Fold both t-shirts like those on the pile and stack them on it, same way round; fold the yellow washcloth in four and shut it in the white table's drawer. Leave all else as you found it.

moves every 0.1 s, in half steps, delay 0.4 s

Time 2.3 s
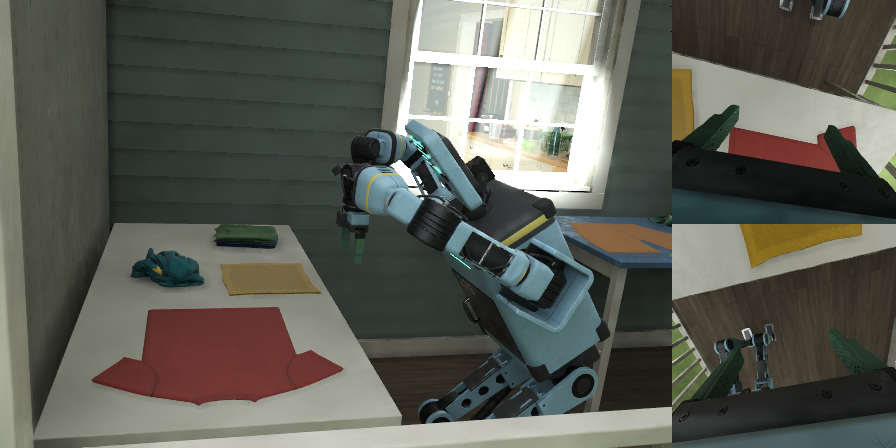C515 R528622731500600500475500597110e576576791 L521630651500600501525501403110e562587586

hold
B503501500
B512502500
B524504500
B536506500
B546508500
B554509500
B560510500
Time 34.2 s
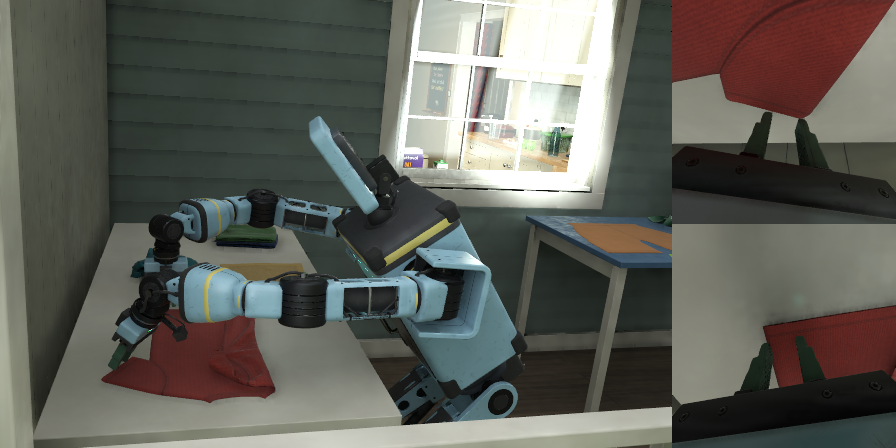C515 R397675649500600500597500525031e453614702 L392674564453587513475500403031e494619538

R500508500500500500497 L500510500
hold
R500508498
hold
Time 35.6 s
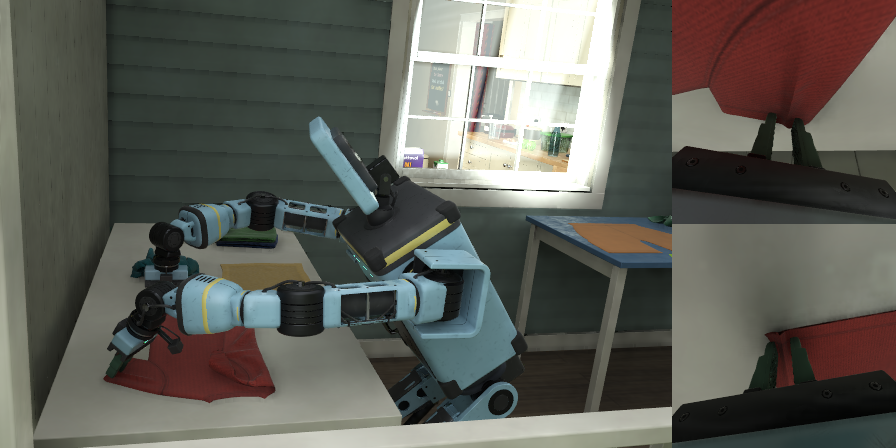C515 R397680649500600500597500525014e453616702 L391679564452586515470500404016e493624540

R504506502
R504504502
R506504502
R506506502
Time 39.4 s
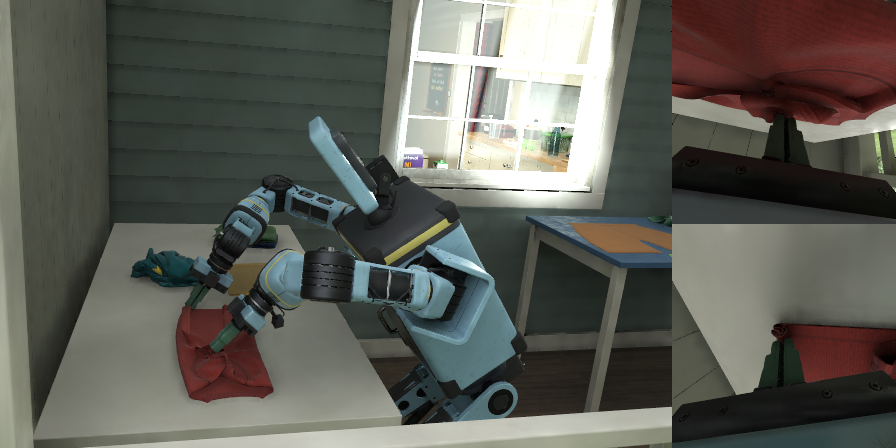C515 R412675653447584486581554521003e461608732 L444670580436572474537499407003e505602526

hold
hold
hold
hold
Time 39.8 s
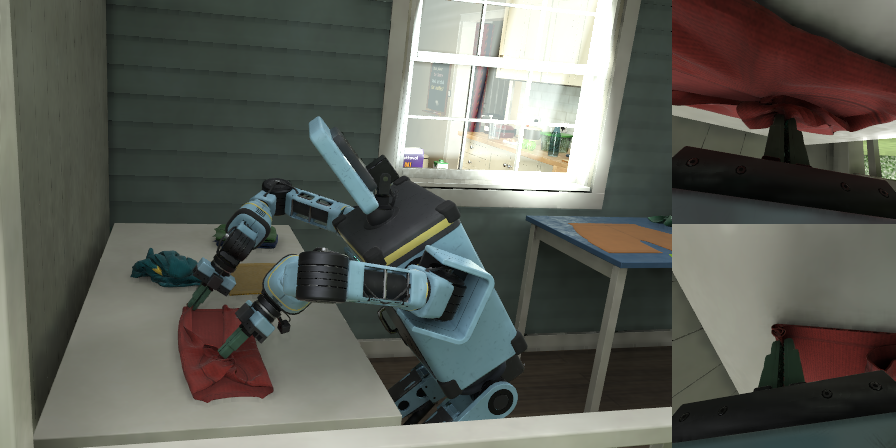C515 R413676653445582485579557521003e462611733 L448673581436571470542500409003e503602529

hold
R500500500500500502510 L502500500500500500510
R502500502e500512506
R504502502e498516506 L502502502500500498500
R504502502500502500507e500516504 L502502502500500498507
R508502502 L504500504
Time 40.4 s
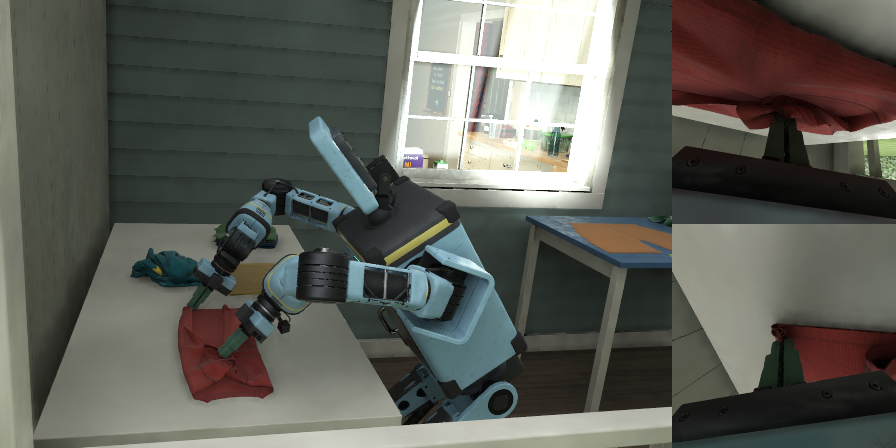C515 R413676653445582485579557521003e462611733 L448673581436571471542500409004e503602529

R510500501500500498500 L508500504502500498500
R516500503502498496500 L514500503504500494500
R520502505504498492500 L516500505504500492500
R524502507503498490500 L520500507504500492500
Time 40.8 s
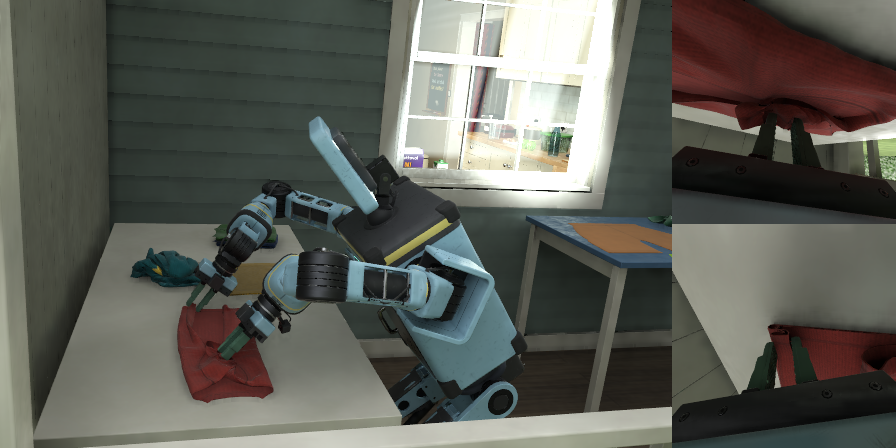C515 R414676653444582486579558520020e462614734 L448673581436571471542500409020e503602529

R527502508503498488500 L522500507504500492500
R529502508503498488500 L524500505504500492500
R528500506505498490500 L524500505504500492500
R528496504505498490500 L520498503504500492500
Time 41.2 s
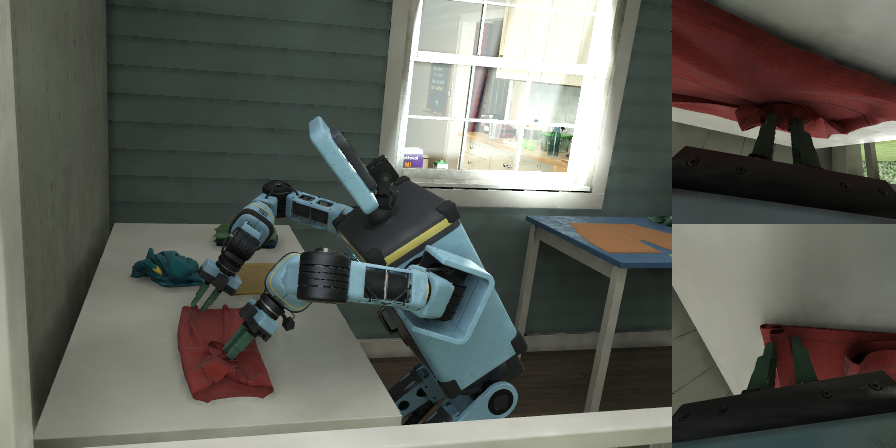C515 R418676654448584487581554522020e462614735 L451673582440575472542500409020e503602528

R528494502505496490503 L518494501506500492504
R526486501507488490500 L514486499505508488500
R524478497510480491503e502478494 L510480493507514482503
R524470493512478491500e502468492 L507474488507518478500
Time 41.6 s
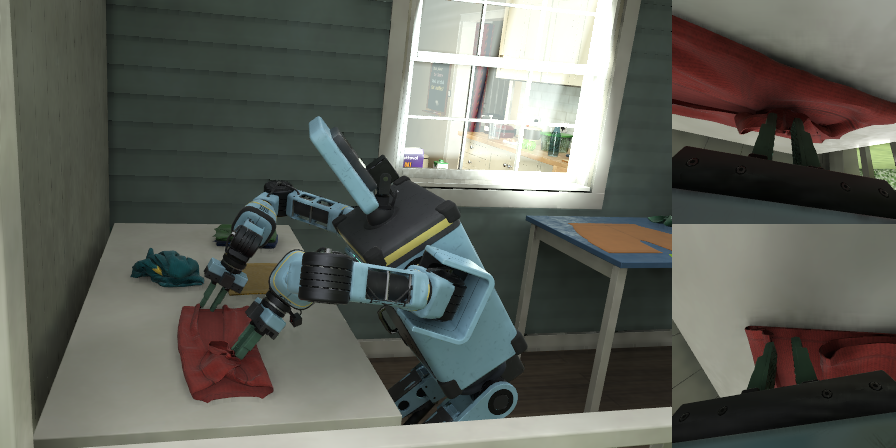C515 R424676655455589489585546525020e463613736 L456673583444579474541500409020e504602527

R524468491512478491504 L505472486507518478503
R522468491512478491500 L503472486507518480500
R519466489512476491500 L497468486507520480500
R519470489512474495500 L495472482503524482500e525490483
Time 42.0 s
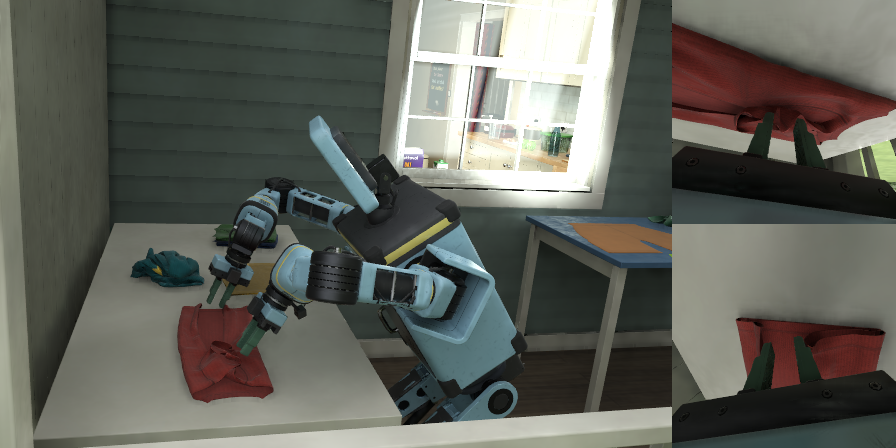C515 R430672655462592490585539536027e463610736 L459669582452586481535499406027e508600523

R519472487510472499500 L491474478499528486503e521490487
R519472487508470500500 L487476477497532486500
R517472487508470500504 L485476477497532486500
R515474487508470500500 L485478477497532486500
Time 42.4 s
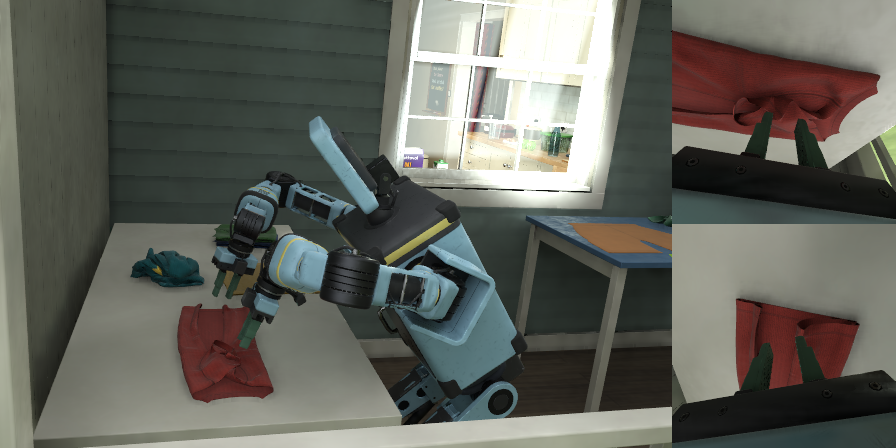C515 R434666653470595492579530553031e463605734 L459663579464593492521500402030e515598517

R515474487510470499500 L485480475497532486503
R517474487510470499500 L485478475497532486500
R517474487508470500503e501482488 L485478475497532486500
R517474489508470500500e503480490 L485478475497532486500
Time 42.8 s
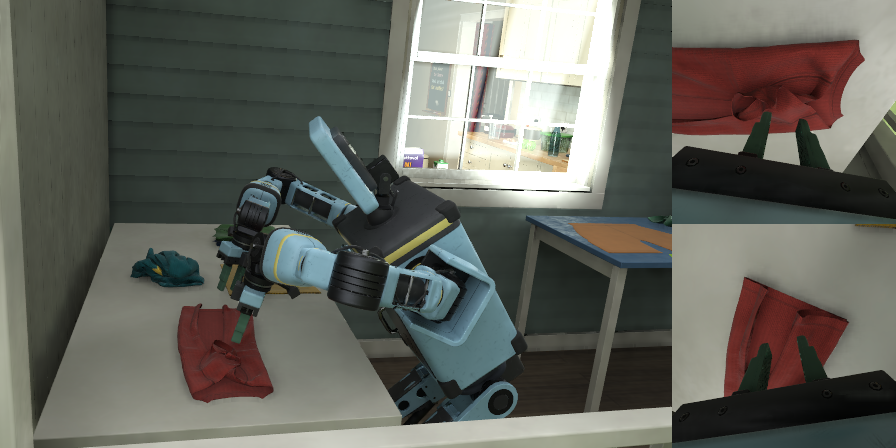C515 R438659650471595492565526571035e463602732 L456658574472596498498497400033e519597514

R517474489508470500500 L487478477497532486503
R517474487510470499500 L487478475497532486500
R515474487510470499500 L485476475497532488500e487494513
R515474487508470500500 L485476475497532488500e487490515
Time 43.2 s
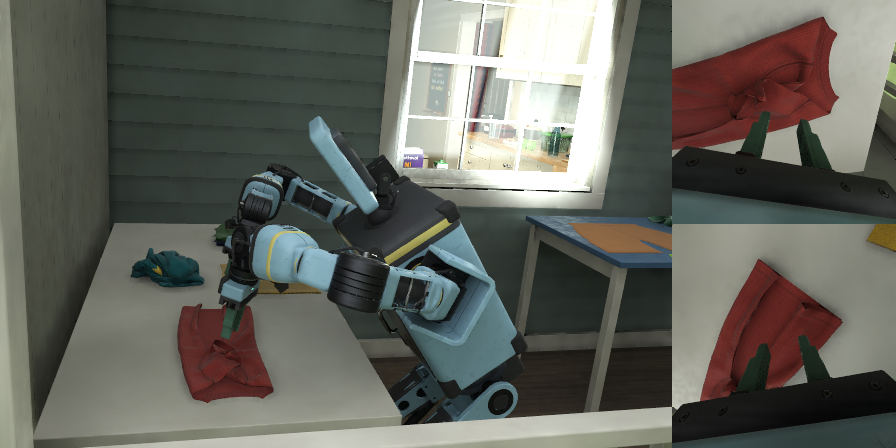C515 R442654647474596492547520586038e463598729 L453653569482598502474497404036e519598514

R515476489508472500503 L487478477497528488500
R512486493506484500500 L491488484498518492500
R504494498
hold
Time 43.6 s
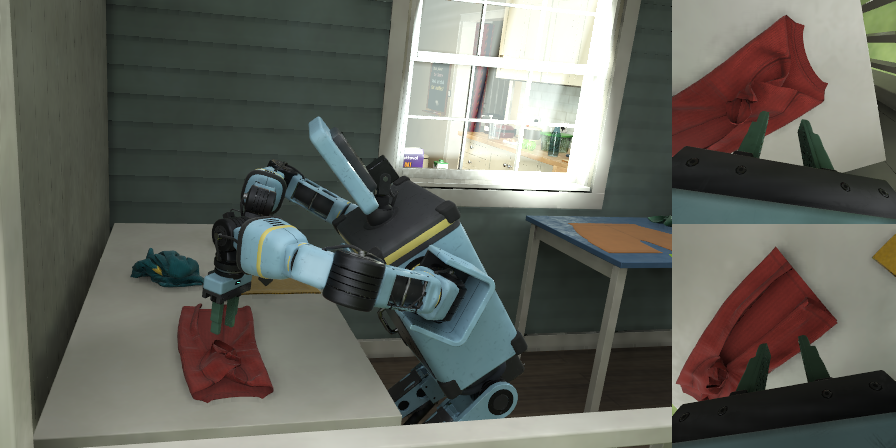C515 R445648645476597493527513595038e463595726 L450648564492600503451499413039e517598516

hold
hold
hold
R492512466500494504500 L495498490500514498500
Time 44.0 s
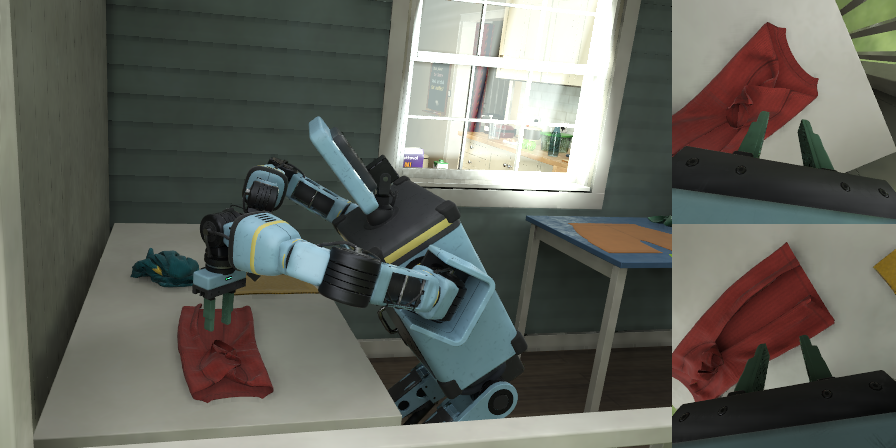C515 R447645643477597494517510598041e463593724 L448646561497600502442500419039e515597518

R482522433502488506500 L489494483500528498500
R479528415504484508500e479502415 L487496477500534498500
R479526415504484508503e485500415 L487496477500536498500
R481524419504486508500 L489494481500536498500
R481524419504486508500 L489492481500534498500
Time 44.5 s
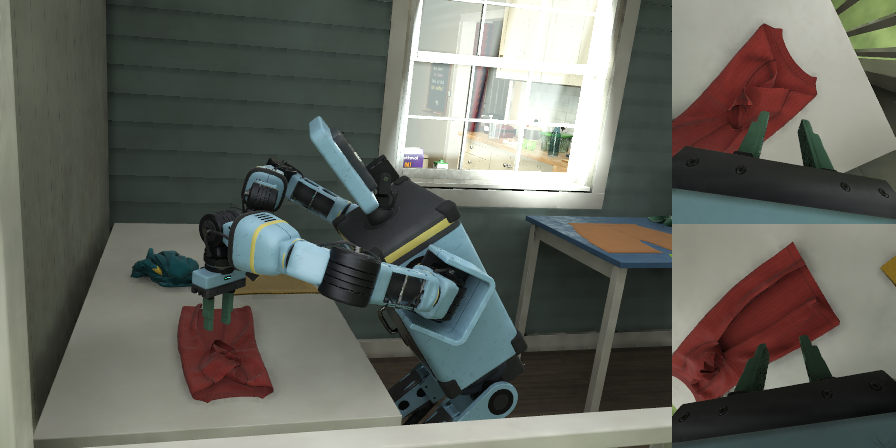C515 R446647639475597493514510599041e462593722 L448645560498600502436500423039e515597518

R479526419504486508500 L489494479500534498500
R479526419502484508500 L487496479500534498500
R479526419502484508500e504514422 L489494479500534498500e494498506
R481524421504486508500 L489494479500536500500e494494506
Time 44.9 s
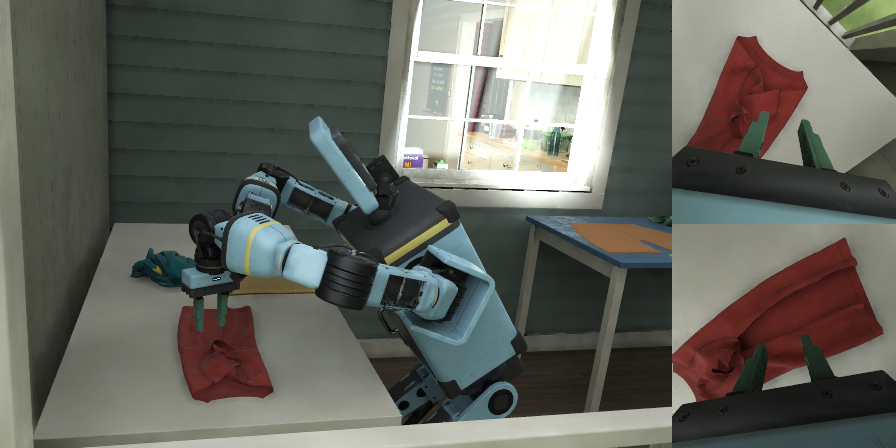C515 R441652621471595494503507600044e458594704 L445644555500600503418501442039e513598518

R484526423504486508500 L489494479500536500500
R484532429502486508500 L487494479500534498500
R488538439500486504500 L487494479500534498500
R493542448500488502500 L487496479500534498500
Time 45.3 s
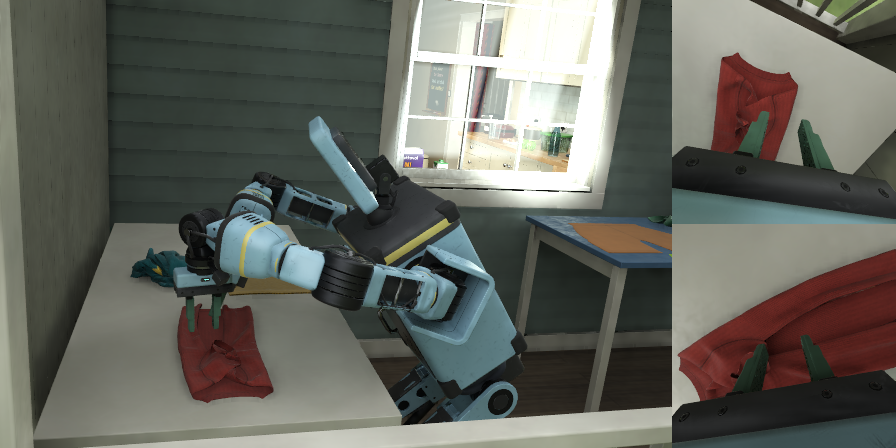C515 R437658603466594494491503600044e458598686 L442643551502600502406503465039e512599519

R502544460500488502500 L489496481500534498500
R506540470498488500500 L491498484502534498500
R513530483e503510486 L495500490502532498500
R520520493500498500500 L498502494502530500500
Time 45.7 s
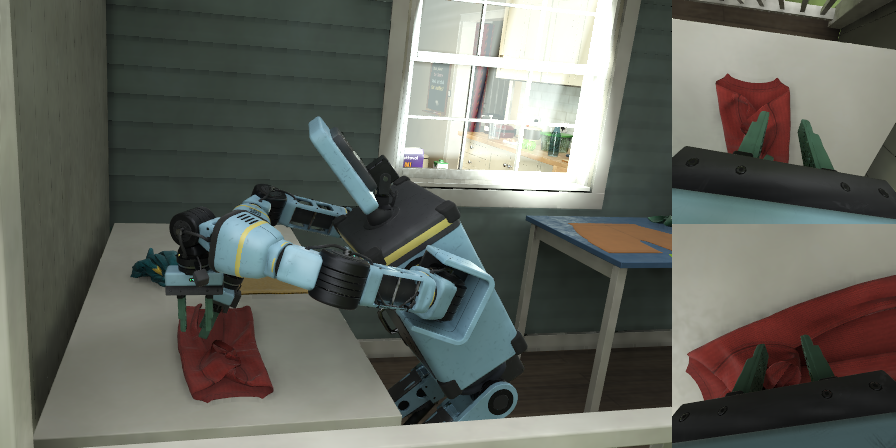C515 R434665589464593493481500598044e460604671 L439641546504600502401504490039e510599521

R526510501 L498504498502528500500
R528506506 L500508502502526500500
R527502508 L500508504504526500500
R528502506 L500508502504526500503e498500500
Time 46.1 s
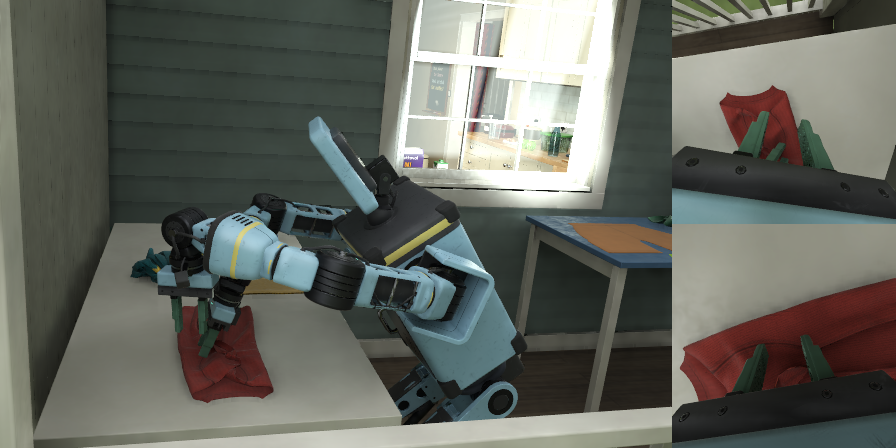C515 R436673583464593490475500597044e461609665 L438641543506600502401505515039e508601522

R530502506 L500508502502526498500
R530502506 L500508502502526498500
R529500508 L500508502504526500500
R529500508 L500506502504528500500
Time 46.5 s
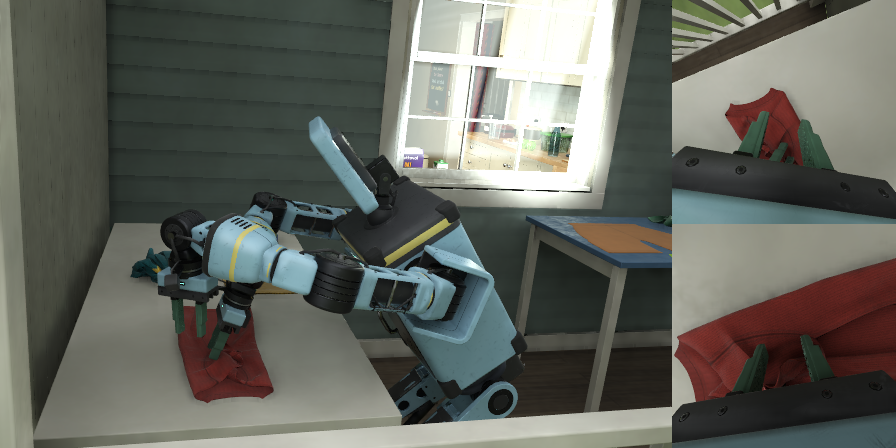C515 R442674585464593490475500597043e461608666 L437643543506600503406505535040e508602522

R530500506 L500508502502528500500
R530500506 L500508504502526498500
R530500506e504488498 L500508504504526498500
R528500506 L500508502504526500500
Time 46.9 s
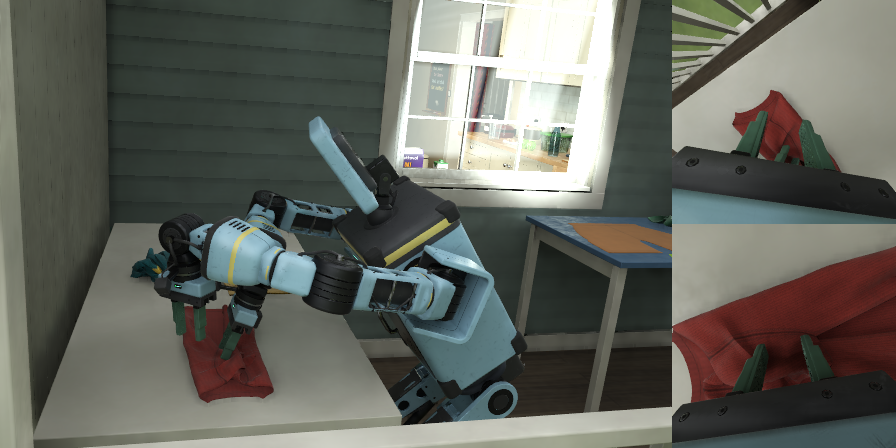C515 R448674586464593490475500597043e461607666 L438644544508600504415504553042e507603523

R530500506 L502508502504526500500e498500500
R530500506 L502506502502526500500
R530498504 L500506502502528500500
R528492502 L500508502504528498500
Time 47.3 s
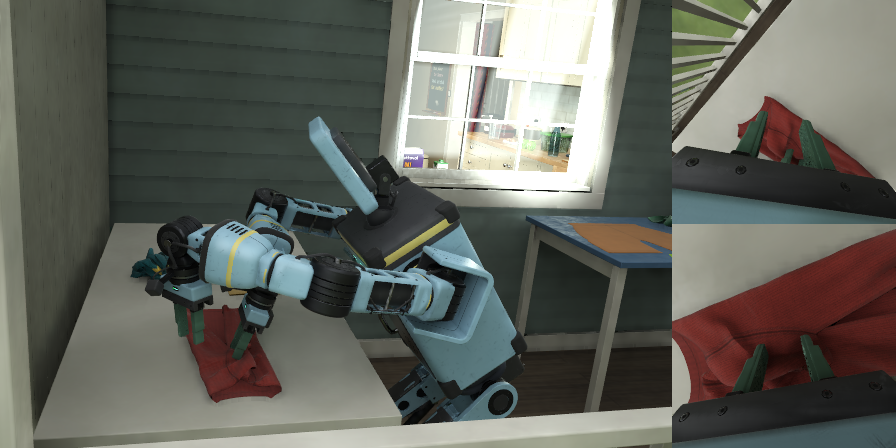C515 R455675587464593490475500597044e461605667 L438646544509599504428504569042e507604523

R526484497 L500508502504526498500
R524476493 L500508502502526498500
R522470491 L500508502502526500500
R519466489 L500508502504526500500
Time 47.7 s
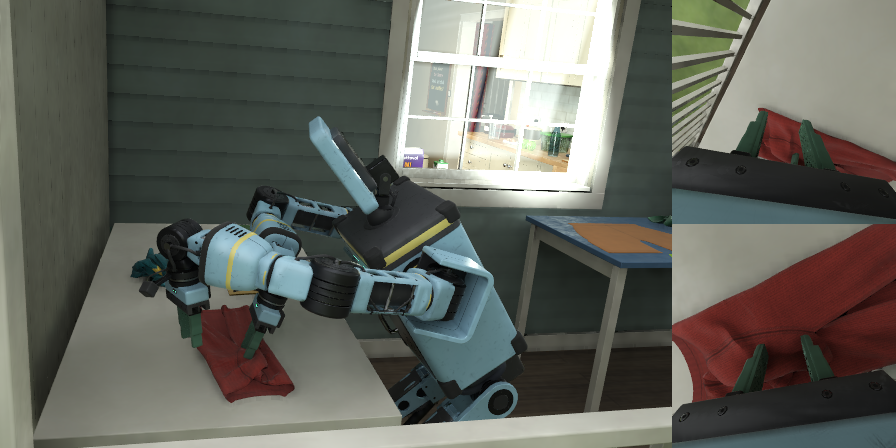C515 R461674588464593490475500597043e462604666 L438648545510599504443503582042e506605523

R519464485 L500508500504526500500
R519466487 L500508500502526500500
R512478491 L500504502502516500500
hold
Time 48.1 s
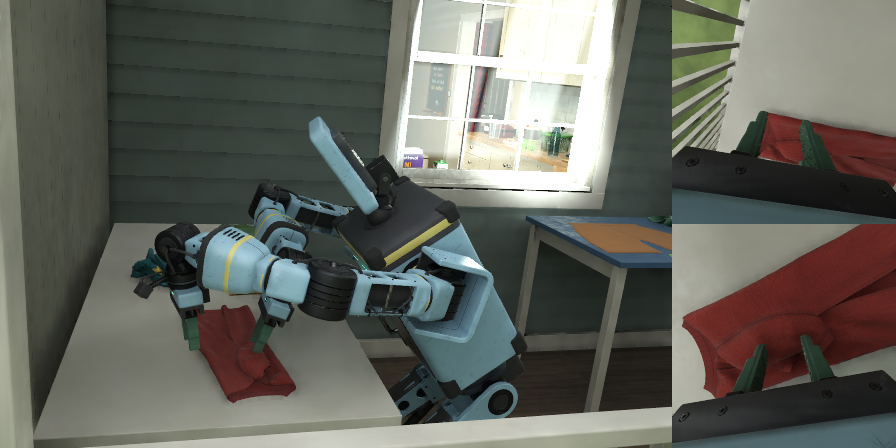C515 R466669587464593490475500597044e463601665 L438649545512599504461501592042e505607524

L500500500
hold
R498500506 L502500502498498500500
R498492532502494496500e490488531 L509502512498484500500e508492494
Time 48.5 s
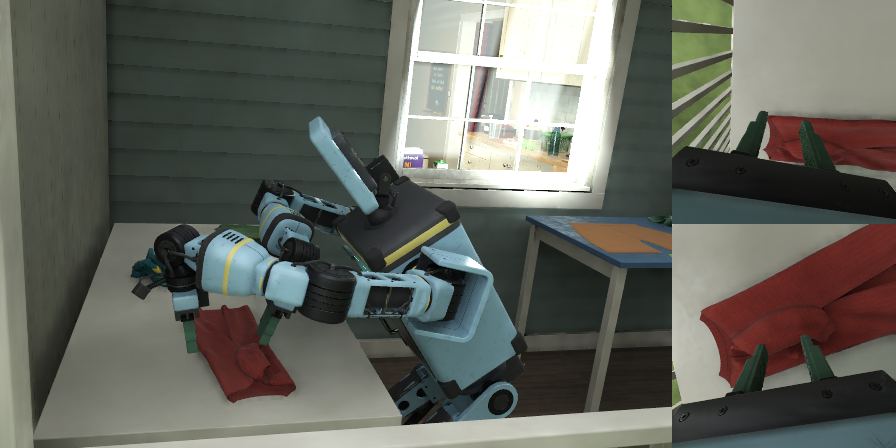C515 R469663584464593490475500597044e465598662 L438650546513599504475499597042e505608524

R497484560504490492500 L515502519496470500500
R498480574503488490500 L519502525494462502500
R498482576503488490500 L520504527494462502500
R498482574505490490500 L517504525496462502500
R498482574505490490500e486492577 L517504525496462502500
